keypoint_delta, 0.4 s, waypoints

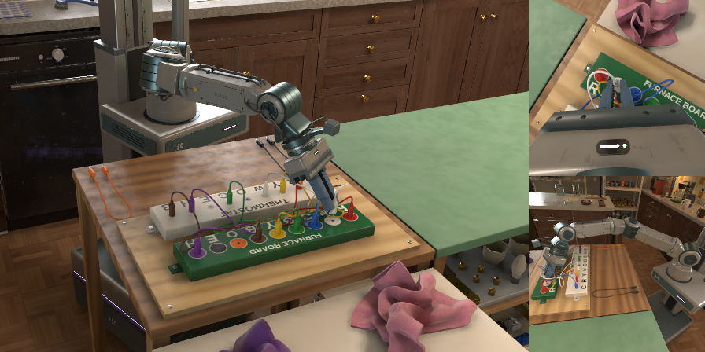R 167 692 1142, 50 82 -27, -48 1 -88, 11. Base. Camera 770, 2 49 87, 100 -5 0

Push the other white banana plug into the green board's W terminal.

R501504499494500490505500510 B500500500
